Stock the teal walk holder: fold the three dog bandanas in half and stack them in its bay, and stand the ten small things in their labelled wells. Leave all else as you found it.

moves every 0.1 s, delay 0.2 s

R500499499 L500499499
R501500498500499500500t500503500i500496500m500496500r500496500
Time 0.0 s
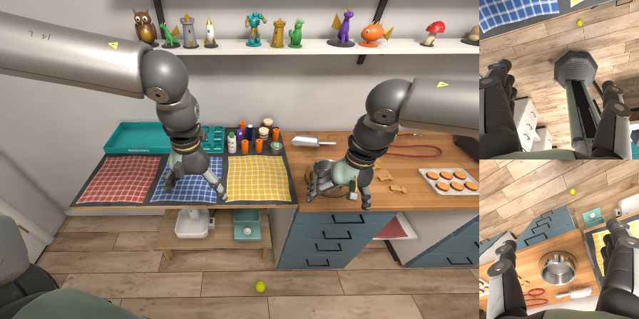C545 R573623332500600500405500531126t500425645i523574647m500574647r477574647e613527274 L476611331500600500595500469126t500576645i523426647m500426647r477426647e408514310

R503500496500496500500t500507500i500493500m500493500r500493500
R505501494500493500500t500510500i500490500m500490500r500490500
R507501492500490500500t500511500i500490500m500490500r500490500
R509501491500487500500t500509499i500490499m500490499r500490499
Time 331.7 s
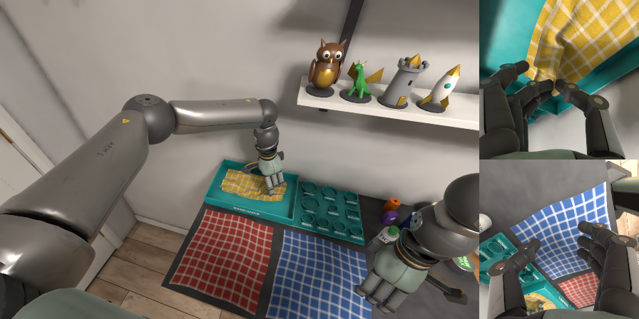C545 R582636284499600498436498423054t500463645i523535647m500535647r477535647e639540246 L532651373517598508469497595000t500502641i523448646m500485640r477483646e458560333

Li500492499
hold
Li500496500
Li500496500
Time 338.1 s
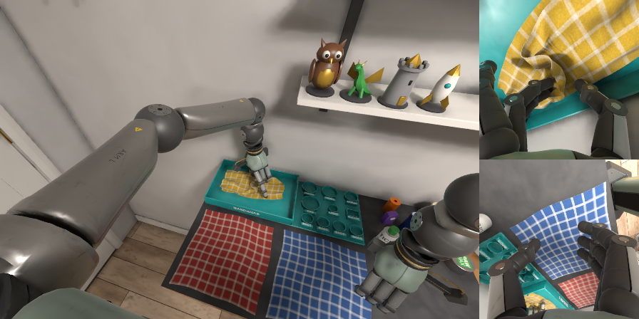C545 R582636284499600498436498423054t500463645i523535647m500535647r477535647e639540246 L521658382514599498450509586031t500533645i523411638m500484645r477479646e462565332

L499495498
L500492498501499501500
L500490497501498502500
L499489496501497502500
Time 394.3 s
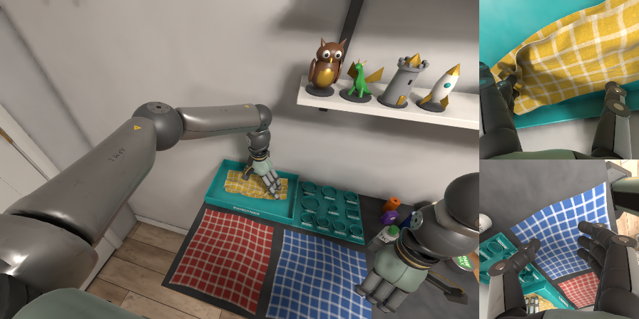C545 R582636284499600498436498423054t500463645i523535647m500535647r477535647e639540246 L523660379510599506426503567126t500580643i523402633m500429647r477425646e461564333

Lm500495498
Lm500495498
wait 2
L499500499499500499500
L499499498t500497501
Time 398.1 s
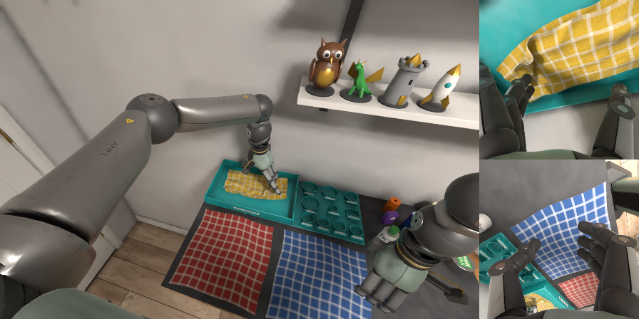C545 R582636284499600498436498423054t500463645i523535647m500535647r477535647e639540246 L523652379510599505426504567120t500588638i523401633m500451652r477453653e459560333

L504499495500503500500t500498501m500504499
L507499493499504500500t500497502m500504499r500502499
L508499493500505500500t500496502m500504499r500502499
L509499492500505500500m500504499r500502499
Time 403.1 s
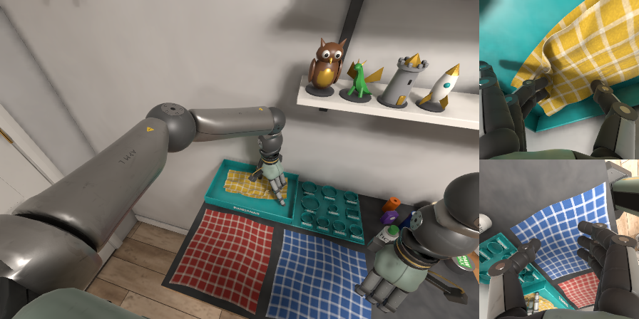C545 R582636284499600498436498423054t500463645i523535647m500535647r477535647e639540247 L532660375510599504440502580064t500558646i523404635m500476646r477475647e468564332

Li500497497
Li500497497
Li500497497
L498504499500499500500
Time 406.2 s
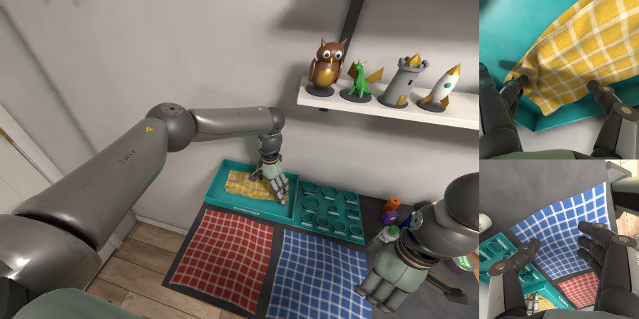C545 R582636284499600498436498423054t500463645i523535647m500535647r477535647e639540246 L532660375510599504439503579088t500552643i523401632m500446648r477436648e468564332

Lt500496500m500492498r500497499
Lt500497501m500495499r500496499
Lt500498502m500496500
Lt500500503i500497497
Lt500503503m500498500r500497499
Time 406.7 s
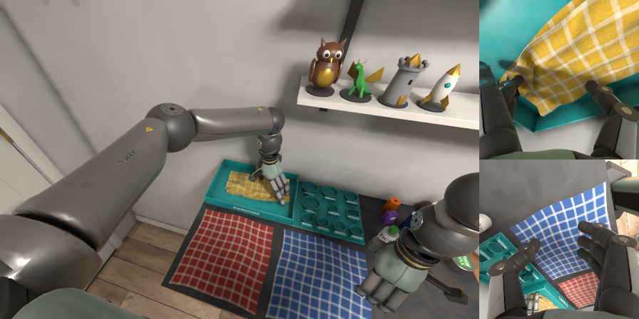C545 R582636284499600498436498423054t500463645i523535647m500535647r477535647e639540246 L532660375510599504439503579091t500549643i523402634m500440647r477431647e468564332

Lt500504503m500497500r500498500
Lt500506502i500497497r500498500
Lt500508500m500497500r500498500
Lt500509498m500497500r500497499
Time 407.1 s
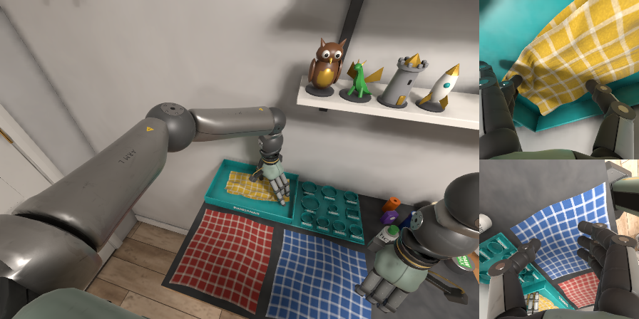C545 R582636284499600498436498423054t500463645i523535647m500535647r477535647e639540247 L532659375509599505439502579094t500550645i523404635m500438647r477428646e468564332

Lt500506497i500496497r500497499
Lt500506497m500497500
Lt500506497m500497500
Lt500503498i500497497
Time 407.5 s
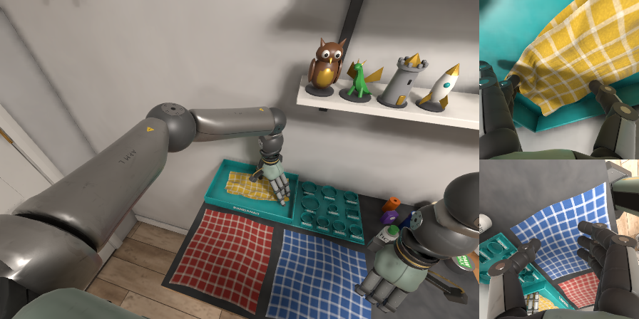C545 R582636284499600498436498423054t500463645i523535647m500535647r477535647e639540247 L532660375509599505439501579104t500555644i523404635m500434647r477425646e468564332

Lt500498499i500497497m500497500
Lt500491501i500497497m500497500
L499499499t500485502i500497497m500497499
Lt500487502m500496499
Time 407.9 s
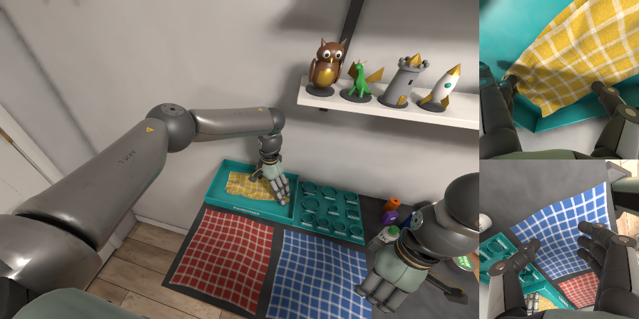C545 R582636284499600498436498423054t500463645i523535647m500535647r477535647e639540246 L532660375510599504439503579110t500557642i523402633m500430647r477424646e468564331

L498500498t500489502m500496499
L498498498t500492502i500497497
L498494498t500496502m500497499
L498490499t500504502m500497499
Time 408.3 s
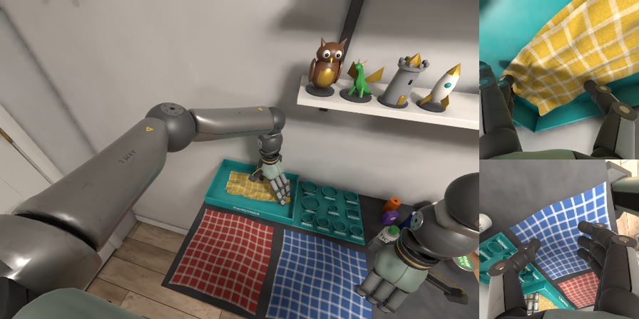C545 R582636284499600498436498423054t500463645i523535647m500535647r477535647e639540246 L532659374510599504439502579103t500546644i523403634m500425646r477424646e468564331

L498487499t500510500i500496497
L499489499t500510500
L499494499t500508499
Li500497497
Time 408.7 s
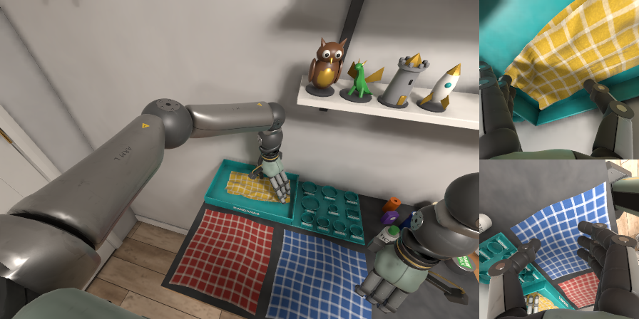C545 R582636284499600498436498423054t500463645i523535647m500535647r477535647e639540246 L532655374510599504439503579109t500548646i523403634m500422645r477424646e467562332

Lt500502499i500497497
L499499499t500506500i500528515m500507502r500505501
L499498498500502500500t500502500i500531514m500510502r500508501
L498496497501504501500t500498501i500531511m500513502r500511501
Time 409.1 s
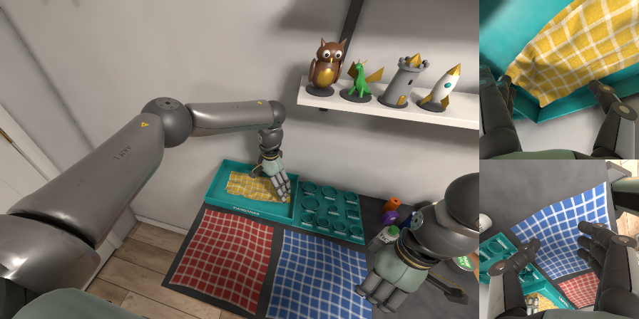C545 R582636284499600498436498423054t500463645i523535647m500535647r477535647e639540246 L532655374510599504439503579114t500554645i523402633m500422645r477424646e467561332

L498494496501505501500t500498500i500518502m500512500r500511500
L499493495501506502500t500501500i500511500m500511500r500511500
L499493495501508502500t500504500i500509500m500510500r500511500
L499493494501509502500t500515500i500510500m500510500r500511500
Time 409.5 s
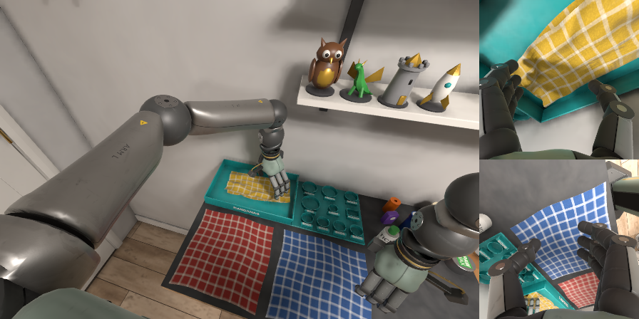C545 R582636284499600498436498423054t500463645i523535647m500535647r477535647e639540246 L532653373509600504444501583099t500554645i523437647m500437647r477438647e466560332

L498492493501509502500i500511500m500511500r500511500
L499491493501508503500i500512500m500511500r500511500
L499491494501508503500i500512500m500511500r500511500
L499493494501509502500t500493500i500501500m500500499r500500499e506488498
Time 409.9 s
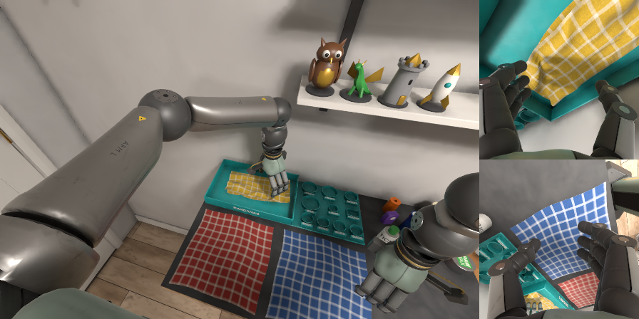C545 R582636284499600498436498423054t500463645i523535647m500535647r477535647e639540246 L532650371506600505456498590099t500567645i523449647m500450647r477451647e467557332

L498494495501508502500t500485501i500502500m500502500r500501500e506487498
L499494496501506502500t500493500i500502500m500502500r500502500e506490498
L499495496501504501500t500494499i500505500m500505500r500504500e503496499
L499496497500503500500t500494499
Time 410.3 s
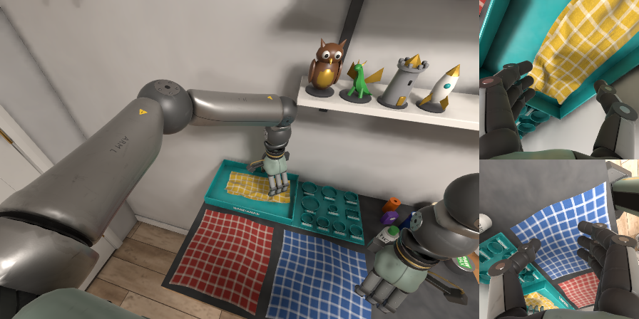C545 R582636284499600498436498423054t500463645i523535647m500535647r477535647e639540246 L532647369503600506467495594088t500561646i523455647m500455647r477455647e468552331

Lt500491499i500503500r500502500
Lt500489500
hold
Lt500493500
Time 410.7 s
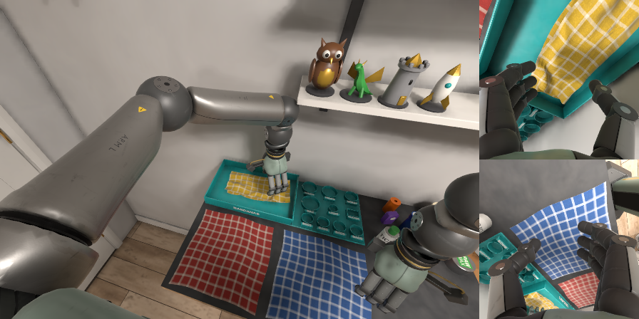C545 R582636284499600498436498423054t500463645i523535647m500535647r477535647e639540246 L532647368502600506471495595077t500553645i523459647m500459646r477459647e468551331

Lt500495500
Lt500496500
Rt500498500i500502500m500502500r500502500 L499497500501500500500t500495500i500502500m500503500r500502500
R499499499500499500500t500497500i500503500m500503500r500503500 L497498499502501499500t500495500i500503500r500503500
Re499495501 L495499497503503498500t500495500
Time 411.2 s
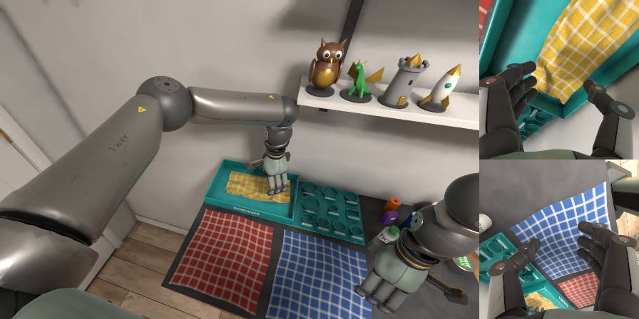C545 R582636284499600498436498423054t500463645i523535647m500535647r477535647e639540246 L532647368502600506471495595068t500545645i523459647m500459646r477459647e468551331

R498500498500498500500 L491500493504505497500t500496500i500503500m500502500r500503500
R498501499500497500500e496494504 L490501490506507497500t500499500i500501500m500501500r500501500
R498502500500496500500 L489501488507509496500t500499500
R499502501501496500500 L490501483506509496500
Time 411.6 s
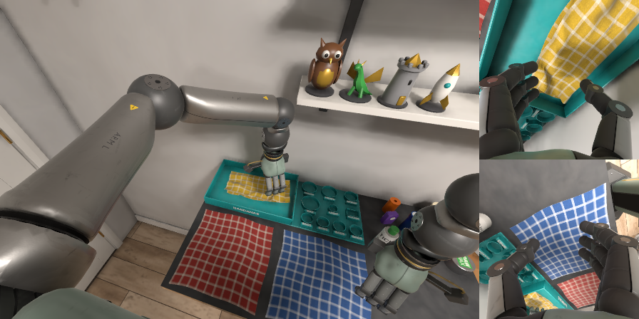C545 R582636284499600498438498422059t500461645i523537646m500537647r477537647e638538246 L530647367505599510475491596061t500540645i523462647m500462647r477462647e463550332

R499503500500495500500 L492499478504509499500
R499504499500495500500 L496497473501509502500
R500505499500494500500 L499496467499509503500
R501505499500494500500 L501496463498509504500
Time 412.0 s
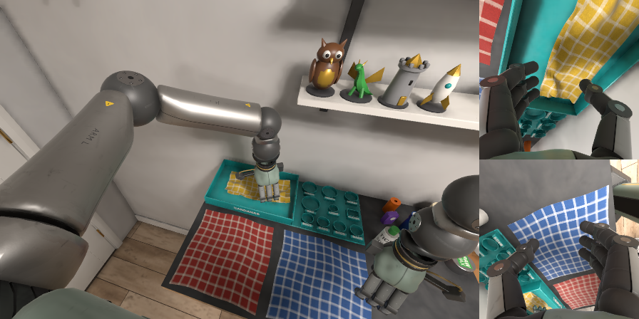C545 R582638284499600498442498419059t500461645i523538646m500538647r477538647e638538247 L527647362511598518486484598060t500540645i523462647m500462647r477463647e453549333

R500506499501494500500 L503496460498509504500
R500506499501494500500 L504495458498509504500e515493498
R500506499500494500500 L505496459498509504500e519492497
R500507499500495500500 L506497460497508504500e520496497
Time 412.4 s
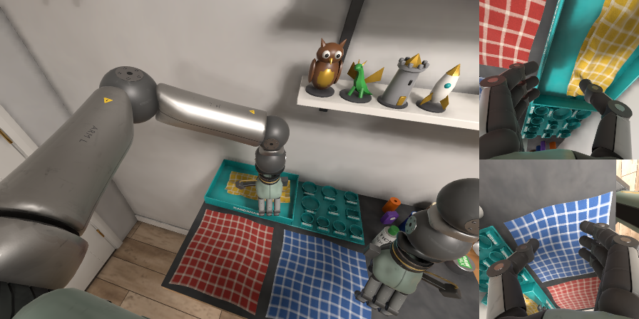C545 R583641284499600498451498413059t500461645i523538646m500538647r477538647e638539248 L527646345508599515502485599060t500540645i523462647m500462647r477463647e454547333

R499508499500495500500 L506499463496507503500
R499507500500495500500 L507501464496506502500
R499507500500496500500 L507504465496505502500
R500508499501496500500 L508505465496505502500
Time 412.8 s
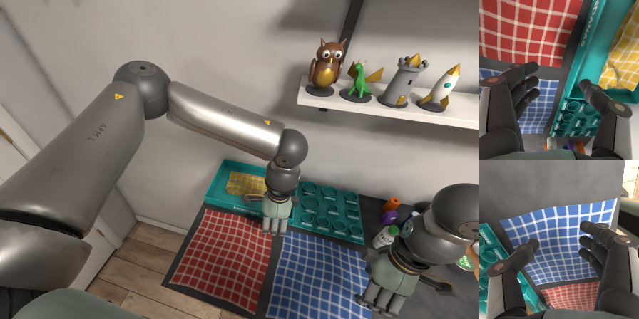C545 R583644284499600498458498409059t500461645i523538646m500538647r477538647e638541249 L530644328504599511515489598060t500540645i523462647m500462647r477463647e461544332

R500509499501496500500 L510506464496506501500e522502495
R500508500500496500500 L511507465496506501500e524494493
R499508500500496500500 L510507469496505501500e524496492
R499507499500497500500 L509507474496504501500e518505495
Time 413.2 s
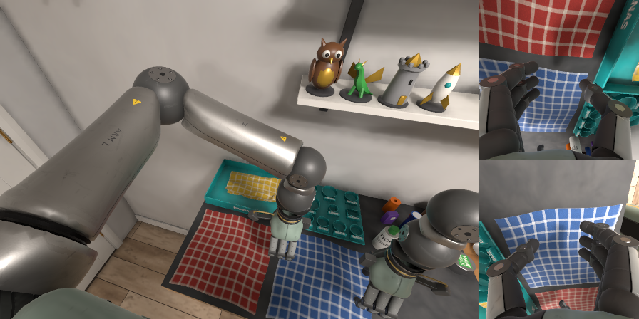C545 R583648284499600498464498407059t500461645i523538646m500538647r477538647e638543249 L534647312502600505524495597060t500540645i523462647m500462647r477463647e470546330

R499505499500498499500 L507506481497503501500
R498503500500498499500 L504504487
L501501494
hold
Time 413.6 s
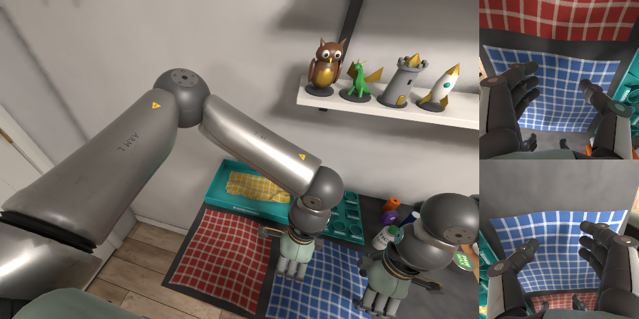C545 R583651284499600498468498405059t500461645i523538646m500538647r477538647e637545251 L539650302500600500529500596060t500540645i523462647m500462647r477463647e479546328

R499499499 L499499499
hold
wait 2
L499499500
hold
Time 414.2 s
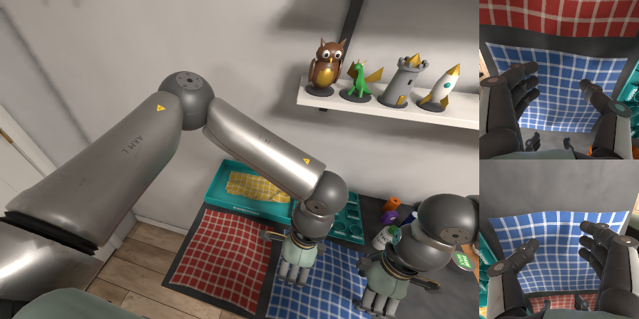C545 R583652284500600498469498405059t500461645i523538646m500538647r477538647e637545251 L540651300500600499530501595060t500540645i523462647m500462647r477463647e480547327

L499500500
L499500500
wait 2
R499500499
R499501499 L498501499
R499503499 L498504499
R498505499 L499506499499501500500
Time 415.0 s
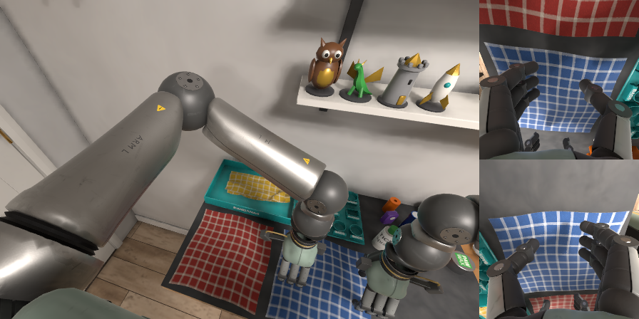C545 R583652284500600498469498405059t500461645i523538646m500538647r477538647e637545251 L540651300500600499530501595060t500540645i523462647m500462647r477463647e480547327

R498506499 L499507499
R499507500 L498508499
R499508499501500500500 L498508499
R498508498 L499508499
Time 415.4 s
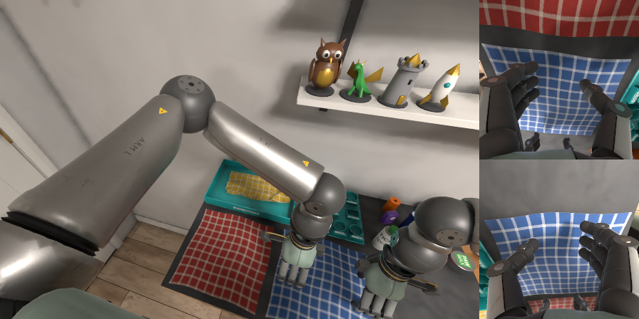C545 R583654284500600498469498405059t500461645i523538646m500538647r477538647e637547252 L540653300500600498531502595060t500540645i523462647m500462647r477463647e480549328

R499507499 L499508499500500500500
R499506500 L499507499
R498505499 L499505499
R498504499 L499503499
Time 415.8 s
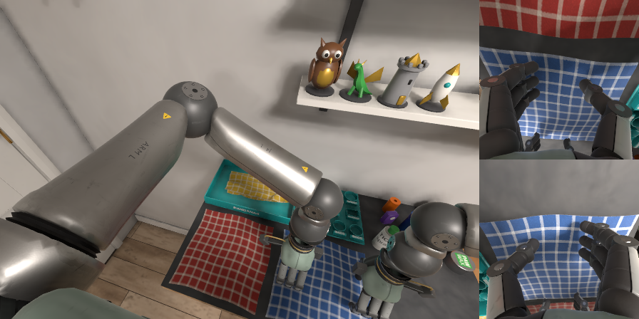C545 R583658284500600499469499405059t500461645i523538646m500538647r477538647e637549252 L540657300500600498531502595060t500540645i523462647m500462647r477463647e481552328

R499502499 L498502499
hold
hold
hold
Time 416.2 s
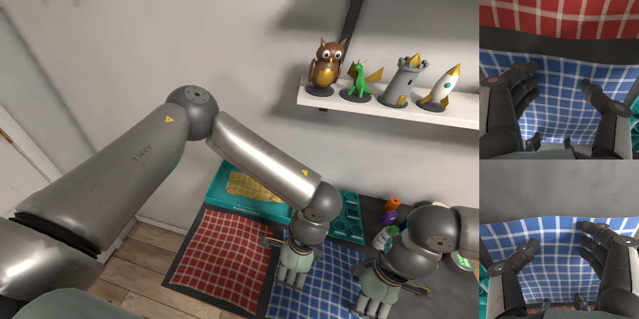C545 R583660284500600499469499405059t500461645i523538646m500538647r477538647e637551253 L540659299500600498531502595060t500540645i523462647m500462647r477463647e481553327

R499500500 L499500500
R499501500 L499502500
R499502499 L499503499
R499503499 L499503499
R499503499 L499503499
